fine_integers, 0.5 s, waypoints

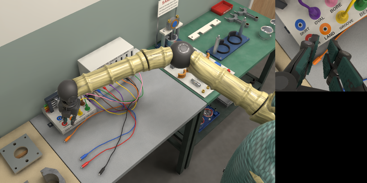R 864 227 95, 23 -1 -97, -85 -49 -19, 20. Camera 132 654 1174, 41 -52 -75, -78 -63 0
86406,22746,9509,-26026,15329,-3084,1999

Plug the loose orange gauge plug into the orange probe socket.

84919,24127,6360,-22518,21785,160,1949
